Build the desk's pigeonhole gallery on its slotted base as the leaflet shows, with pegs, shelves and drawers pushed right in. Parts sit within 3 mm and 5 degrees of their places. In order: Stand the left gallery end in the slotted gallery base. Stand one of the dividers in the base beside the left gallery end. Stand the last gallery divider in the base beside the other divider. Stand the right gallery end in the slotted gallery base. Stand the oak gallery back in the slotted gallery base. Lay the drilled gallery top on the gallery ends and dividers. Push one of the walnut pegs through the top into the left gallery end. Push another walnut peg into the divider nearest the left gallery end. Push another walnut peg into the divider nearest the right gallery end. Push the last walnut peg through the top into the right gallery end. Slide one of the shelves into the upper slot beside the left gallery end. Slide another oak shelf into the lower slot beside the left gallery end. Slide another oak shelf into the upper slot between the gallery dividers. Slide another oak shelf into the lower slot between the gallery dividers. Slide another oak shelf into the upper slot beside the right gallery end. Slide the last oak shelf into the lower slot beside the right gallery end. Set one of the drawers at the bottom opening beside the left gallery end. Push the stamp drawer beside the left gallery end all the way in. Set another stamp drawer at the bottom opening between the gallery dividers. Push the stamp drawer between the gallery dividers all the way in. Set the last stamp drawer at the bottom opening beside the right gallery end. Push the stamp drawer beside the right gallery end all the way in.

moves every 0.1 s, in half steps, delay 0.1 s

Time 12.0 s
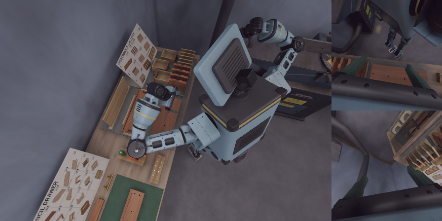C568 R612723467478591536415500448110e694704436 L514724351556583502465527410110e455710284

L518496495492502504500e497482522
L516496493492502504500e497488520
L514496493492502506500e497484518
L510498496494502506500e498482512
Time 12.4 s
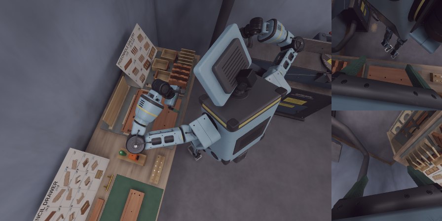C568 R612723467478591536415500448110e694704436 L517722350552585496462519409110e454706289

L508498496494500504500
L506498496496500502500
L504498498496500502500
L504498500498500502500
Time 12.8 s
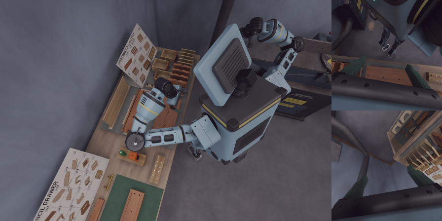C568 R612723467478591536415500448110e694704436 L519722349550587493461514409110e453703292

L502500500
hold
hold
hold
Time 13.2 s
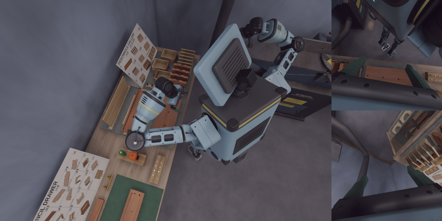C568 R612723467478591536415500448110e694704436 L519722349549587492461513409110e453703293

L500502512500500502460
L501504526500500506460
L502506550502498512460e498478552
L503508570503496518460
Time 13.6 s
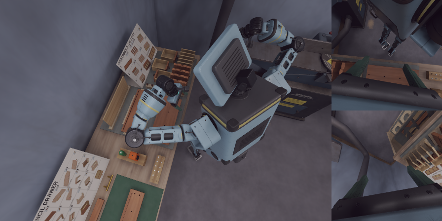C568 R612723466478591536415500448110e694704436 L519723353546588492461512409087e453702296

L505512588503494524460
L506514600505494526468
L504512604505494526500
L504512604505494526500
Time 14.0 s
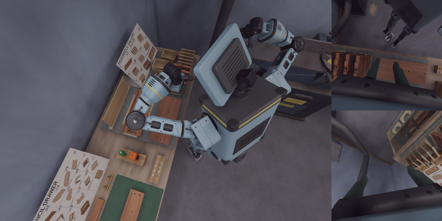C568 R612723467478591536415500448110e694704436 L520725373530595496463508408034e454696316

L504514604507494528500
L504512604507494528500e543466590
L504512604505494526500
L504512604505494526500
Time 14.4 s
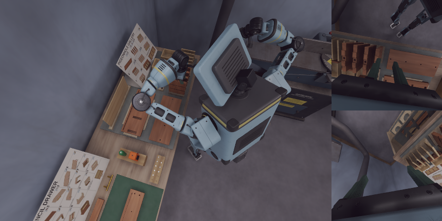C568 R612723467478591536415500448110e694704436 L521728398508600501466503406034e465688343

L504512602507494528500
L504510600507496528500
L503508588505496524500
L503508574505496520500
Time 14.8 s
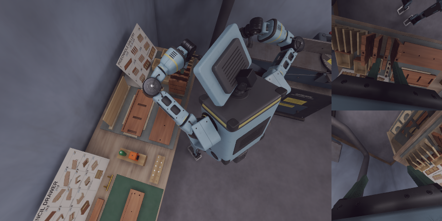C568 R612723467478591536415500448110e694704436 L522730417490599504468500405034e475686356

L500506552505498514500
L499504530502498508500
L499502516502498504500
L500500510
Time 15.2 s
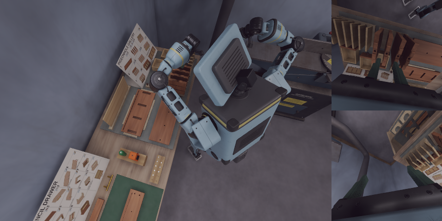C568 R612723467478591536415500448110e694704436 L522731427481598505471499404034e483685365

hold
hold
hold
L498510500
L498522498500500502500e498500498
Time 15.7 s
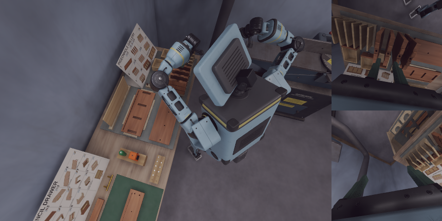C568 R612723467478591536415500448110e694704436 L522731428481598506471500404034e484685365

L500540498
L500554498500502502500
L498572496
L498576498500500502500
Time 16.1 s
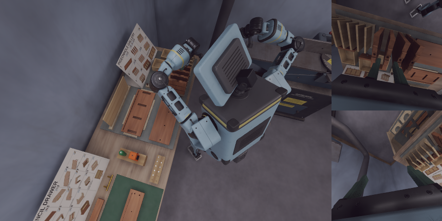C568 R612723467478591536415500448110e694704436 L522740428479598506470499405034e483688366

L498572498
L500560500
L500542500
L502526500
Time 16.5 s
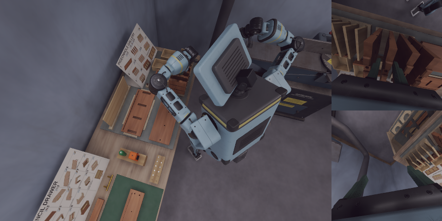C568 R612723467478591536415500448110e694704436 L521755427478597506470499405034e482696367

L500512500
hold
L500500500
L500500500500500500466
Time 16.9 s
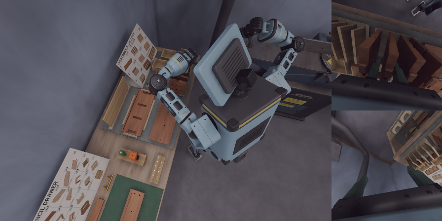C568 R612723467478591536415500448110e694704436 L521759427478597506470499405034e481698368

hold
hold
hold
L500498500
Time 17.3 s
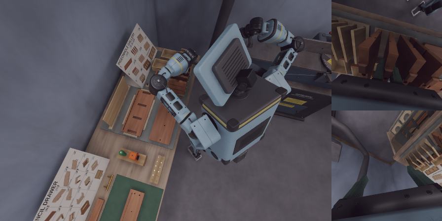C568 R612723467478591536415500448110e694704436 L521759427478597506470499405016e481698368

L500488500e502486498
L500472500
L498448500
L490432502
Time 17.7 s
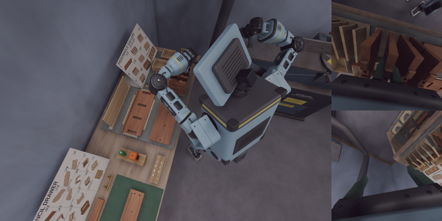C568 R612723467478591536415500448110e694704436 L521755427478597506470499405016e482694367

L458438514
L429460523
L407480528
L399494530e479504481
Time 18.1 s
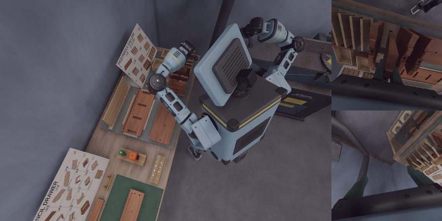C568 R612723467478591536415500448110e694704436 L510743431479598506470499405016e479691363

L397500524e479504479
L400498510e477506479
L411500473e460504455
L426502437e445500430
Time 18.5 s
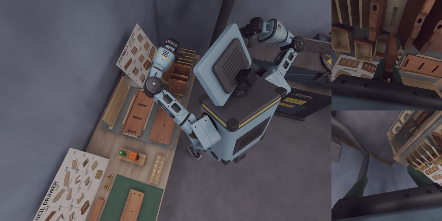C568 R612723467478591536415500448110e694704436 L491743435479598506470499405016e475692360

L439498416
L448500406
L452500406
L452500406
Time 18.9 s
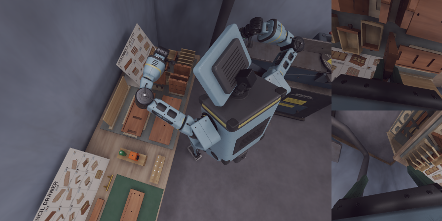C568 R612723467478591536415500448110e694704436 L476744418478597506470499405016e463693342

L450500406e466508401
L450500406e474506401
L450502406e480510399
L450502406
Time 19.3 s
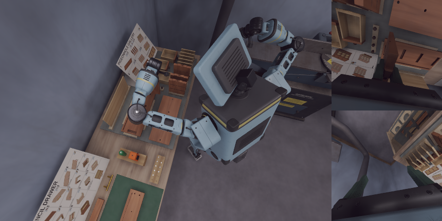C568 R612723467478591536415500448110e694704436 L465744397479598506470499405016e455695320

L450502406
L450500406500500502500
L450500404
L450500404
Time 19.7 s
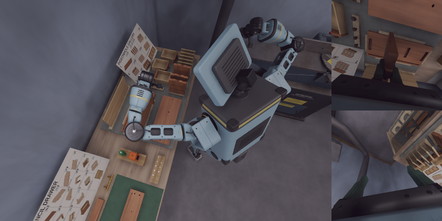C568 R612723467478591536415500448110e694704436 L454745376479598506470499405016e453701298

L450502404
L450502406
L452500406
L452500404
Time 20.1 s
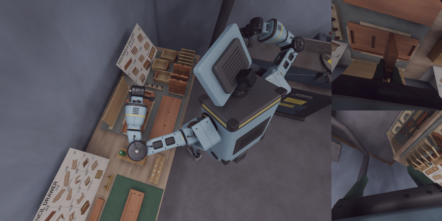C568 R612723467478591536415500448110e694704436 L443745355479597506469500405016e457708277

L450502406
L452504408e538532439
L459512419e534530451
Re500494498 L468520437e529528465
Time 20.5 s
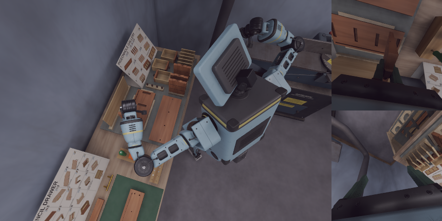C568 R612723467478591536415500448110e694704436 L433746335479598506469500405016e465715260

L479524465
L491524486
L498518496
L500508500
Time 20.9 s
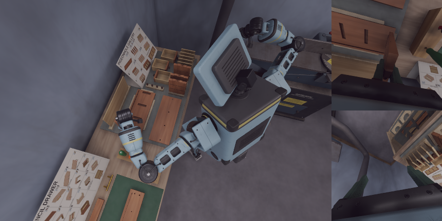C568 R612723467478591536415500448110e695703436 L428751326479598506469499405016e469719255

L500502500
hold
hold
L506504500
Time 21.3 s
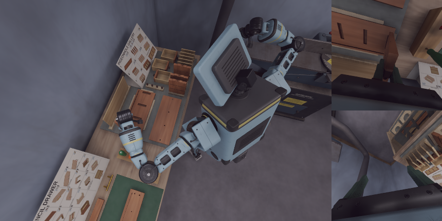C568 R612723467478591536415500448110e695703436 L427753326479598506469499405016e469719254

L512512500500500498500
L510518498
L504518500
L500518500
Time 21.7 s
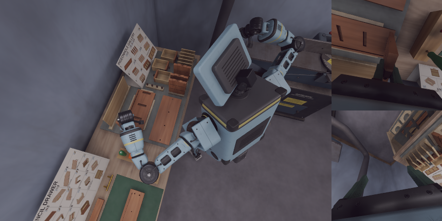C568 R612723467478591536415500448110e695703436 L429756325480598506469500405016e470720253

L498518500
L500508500
L500504500
hold
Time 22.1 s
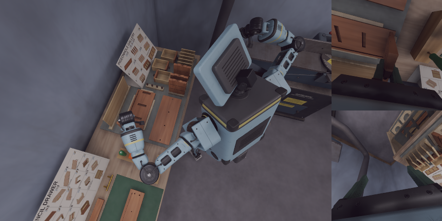C568 R612723467478591536415500448110e695703436 L429758325480598506469500405016e471720253

hold
L498504500500500500518
hold
hold
hold
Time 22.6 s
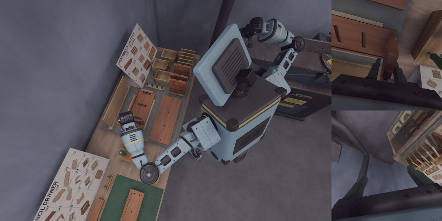C568 R612723467478591536415500448110e695703436 L429759325480598506469500405034e471720253

L502492500
L502482500
L500460500
L500434500
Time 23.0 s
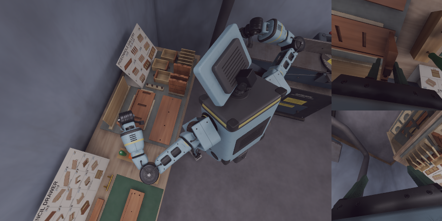C568 R612723467478591536415500448110e695703436 L429756325480598506469500405034e471720253

L515428513
L537440537
L558462556
L571484567
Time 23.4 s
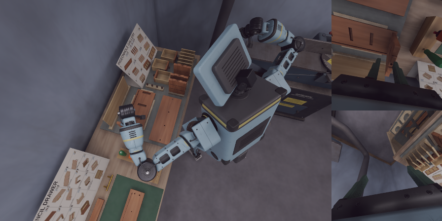C568 R612723467478591536415500448110e695703436 L435742330479598506469500405034e467717257

L579498573
L579500575
L579500577500500498500
Re500500502 L581502577e471462573
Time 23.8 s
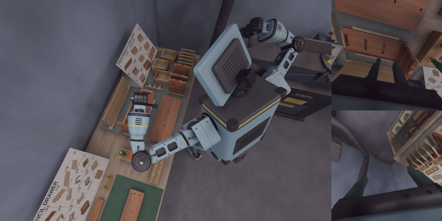C568 R612723467478591536415500448110e694703436 L452741346479598506470499405034e461711268

L581502575e473458579
L579500575e477458587
L581502575e482458597
L581500575e488460601
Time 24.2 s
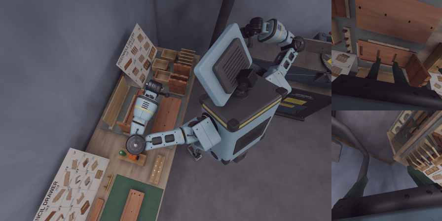C568 R612723467478591536415500448110e694703436 L470741363479598505470499405034e455702286

L581500575e496464604
L581500575e504464610
L579500575502500498500e514466608
L579502573e522470607
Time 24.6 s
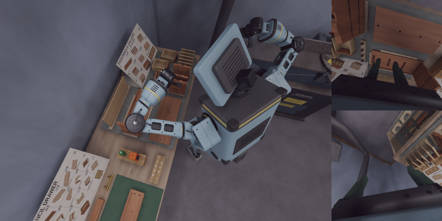C568 R612723467478591536415500448110e694704436 L489741381479598505470499405034e455692316

L581500575e532474609
L581500575500502498500e538478605
L577500569
L566500562
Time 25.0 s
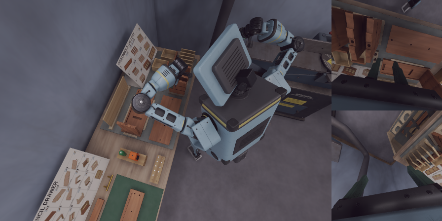C568 R612723467478591536415500448110e694704436 L505741395480598505470499405034e461688334

L552500548
L535500531
L521500517
L510500510
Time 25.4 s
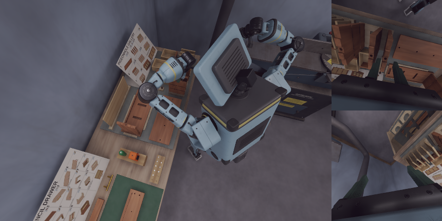C568 R612723467478591536415500448110e694704436 L515741405480598505470499405034e469686349

L504500506
hold
hold
hold
L498508498
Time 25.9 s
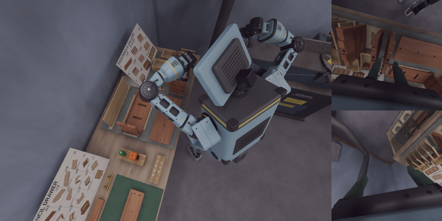C568 R612723467478591536415500448110e694704436 L516741406480598506469499405034e470686350

L496520498
L494538498
L494554498500498502500
L496560498e496522506
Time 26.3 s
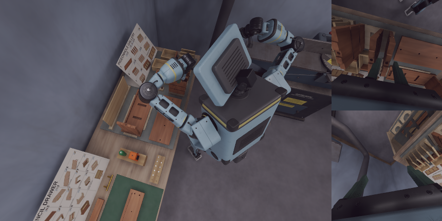C568 R612723467478591536415500448110e694704436 L515747405480598506470499405034e469688350

L500554500
L500540500
L500528500
L500512500
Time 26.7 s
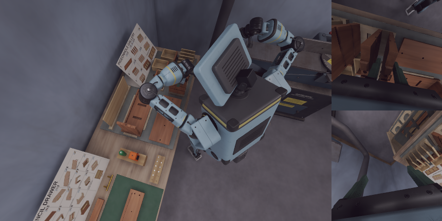C568 R612723467478591536415500448110e694704436 L515758405479598506470499405034e469693352

hold
hold
L500500500500500500466
hold
hold
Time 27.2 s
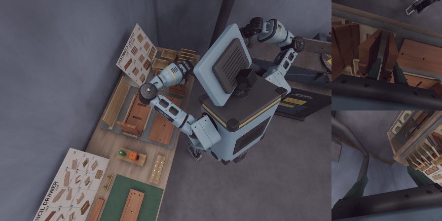C568 R612723467478591536415500448110e694704436 L515759405479598506470499405027e468694352

hold
L500498500
L500490500
L500474500
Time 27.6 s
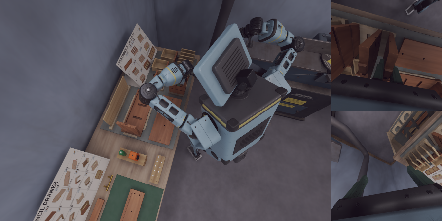C568 R612723467478591536415500448110e694704436 L515759405479598506470499405016e468694352

L498452498
L492436494
L467442477
L443458462e467480433
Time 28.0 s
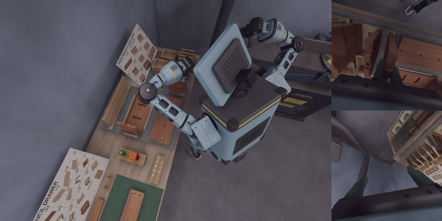C568 R612723467478591536415500448110e694704436 L514750405479598506470499405016e468690350

L424480449
L418496443
L416502443
L416502443
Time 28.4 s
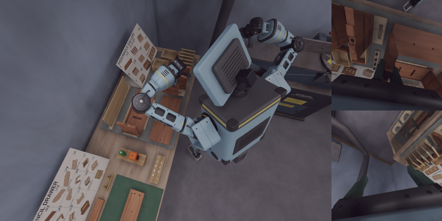C568 R612723467478591536415500448110e694704436 L497744393480598506470500405016e458691328

L416502443e476520407
L416502443e482520405
L416502443e488524406
L416502441e495528410
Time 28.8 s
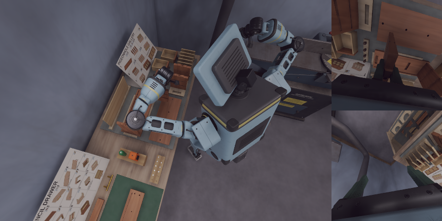C568 R612723467477591536415500448110e694704436 L480745382480598506470499405016e454695311

L418500443500500502500e501528414
L418502443e505528420
L416502441
L416502441
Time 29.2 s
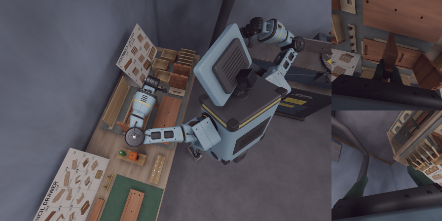C568 R612722467477590536415500448110e694704436 L462745369480598506470500405016e454701292

L418500443
L420504445
L434514454
L453524466
